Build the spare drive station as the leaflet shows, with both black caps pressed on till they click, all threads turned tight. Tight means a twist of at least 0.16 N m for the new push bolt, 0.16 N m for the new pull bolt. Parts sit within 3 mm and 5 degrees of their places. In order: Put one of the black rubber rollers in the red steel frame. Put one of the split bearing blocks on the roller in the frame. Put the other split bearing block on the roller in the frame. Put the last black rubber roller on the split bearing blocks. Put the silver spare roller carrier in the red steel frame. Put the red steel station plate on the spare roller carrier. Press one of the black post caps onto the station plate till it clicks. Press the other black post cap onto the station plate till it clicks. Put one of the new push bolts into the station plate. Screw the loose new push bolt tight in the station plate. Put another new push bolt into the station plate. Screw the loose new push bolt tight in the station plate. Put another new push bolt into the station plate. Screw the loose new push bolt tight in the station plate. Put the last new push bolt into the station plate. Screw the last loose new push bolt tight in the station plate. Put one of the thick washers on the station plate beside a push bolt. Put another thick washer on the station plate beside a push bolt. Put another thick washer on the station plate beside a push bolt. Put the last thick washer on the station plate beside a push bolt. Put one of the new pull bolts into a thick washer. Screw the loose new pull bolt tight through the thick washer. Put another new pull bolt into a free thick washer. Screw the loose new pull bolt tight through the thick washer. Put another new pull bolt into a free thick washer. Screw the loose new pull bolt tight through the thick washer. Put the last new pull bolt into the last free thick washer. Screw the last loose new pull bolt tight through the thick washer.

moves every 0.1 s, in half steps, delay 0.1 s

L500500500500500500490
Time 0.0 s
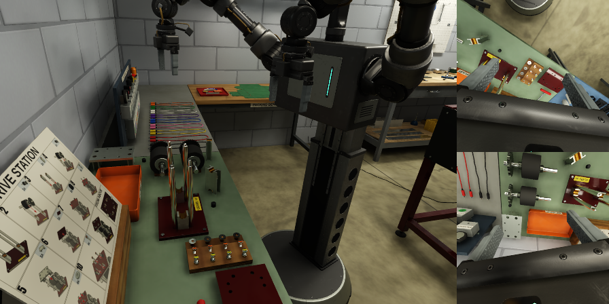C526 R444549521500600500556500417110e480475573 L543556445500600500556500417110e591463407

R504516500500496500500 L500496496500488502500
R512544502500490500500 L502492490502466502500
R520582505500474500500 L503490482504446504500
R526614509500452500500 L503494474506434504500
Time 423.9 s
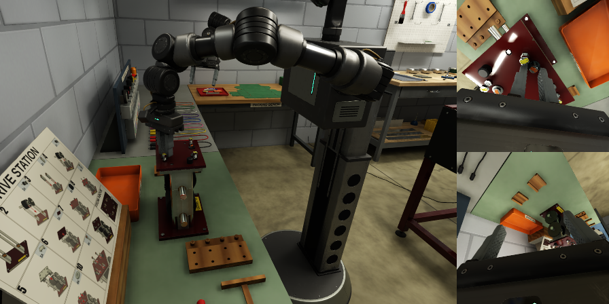C526 R472571573485588455595500469100e515518655 L456595439500600500413500549020e515510425

L494500500500368500500e496506508
L494500500500366500500e496500512
L494500498500368500500e498502508
L494500498500366500500e496504508
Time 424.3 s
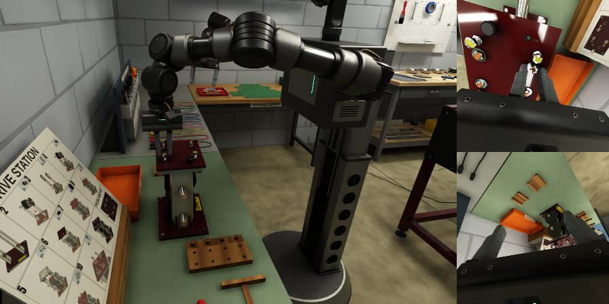C526 R472571573485588455595500469100e515518655 L455595439500600500403500475020e514512426

L496500496500368500500e498504504
L496500496500376500500e498502504
L498500496500416500500
L500498498500462500488
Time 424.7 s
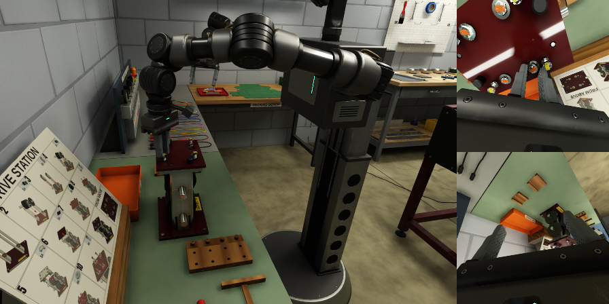C526 R472571573485588455595500469100e515518655 L453595438500600500463500407020e513513427

hold
hold
hold
L500500500500508500500
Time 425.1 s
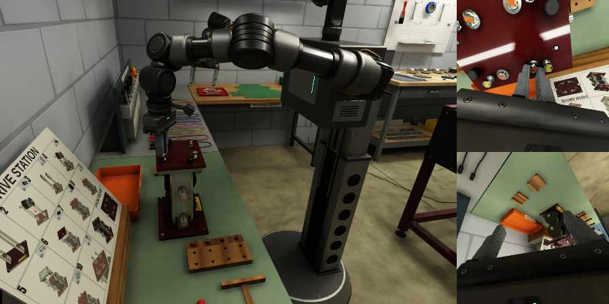C526 R472571573485588455595500469100e515518655 L453595438500600500472500404012e513513427

L502500502500548500500
L502500504500594500500
L504500504500624500500
L506500504500632500500
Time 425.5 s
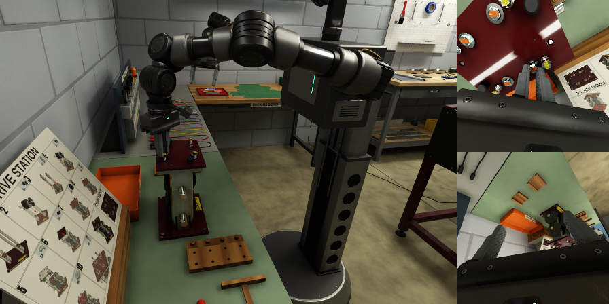C526 R472571573485588455595500469100e515518655 L454595439500600500437500422012e514512427

L506500502500632500500e506484498
L508500502500632500500e504492494
L508500500500632500500e502500490
L508500498500634500500e502500490
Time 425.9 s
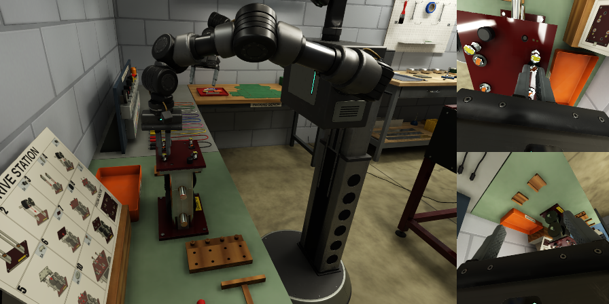C526 R472571573485588455595500469100e515518655 L455595439500600500401500487012e515508427

L508500498500634498500e502498496
L506500496500626500510e502498494
L504500498500584500508
L502500498500538500500
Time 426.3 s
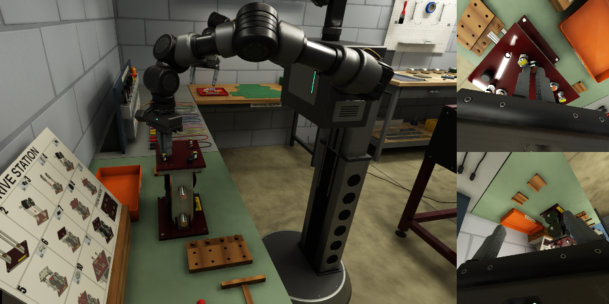C526 R472571573485588455595500469100e515518655 L456595439500600500432500573012e515508425

hold
L500500498500492500500
L498500500500450500500
L496500502500404500500
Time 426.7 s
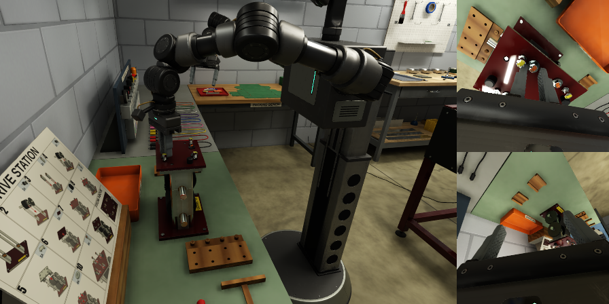C526 R472571573485588455595500469100e515518655 L456595439500600500436500576020e515508425

L496500502500374500500
L494500502500370500500e494518504
L494500500500368500500e496506508
L494498500500366500500e496502510
